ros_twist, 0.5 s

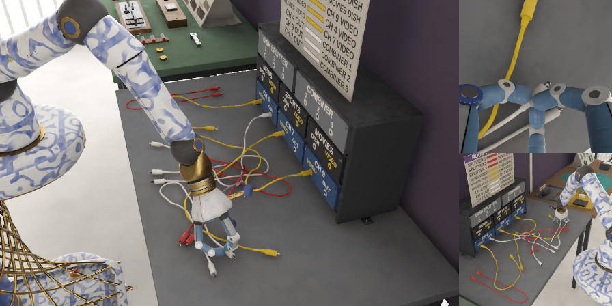R 507 -422 842, 20 -51 -84, -63 -72 29, 6, tips 0 -14 133, 5 3 128, -11 9 133. Base. Camera 318 -1067 1628, 23 76 -60, 96 -29 -1

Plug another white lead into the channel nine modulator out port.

twist: {linear: {x: -0.003, y: -0.005, z: -0.025}, angular: {x: 0.00, y: 0.00, z: 0.00}}
gripper: {position: 0.000}
thumb: {thumb_x: 0.000, thumb_y: -0.004, thumb_z: 0.001}
index: {index_x: 0.005, index_y: 0.004, index_z: 0.002}
middle: {middle_x: -0.003, middle_y: 0.003, middle_z: 0.002}
cmd_vel: {linear: {x: 0.000, y: 0.000}, angular: {z: 0.000}}
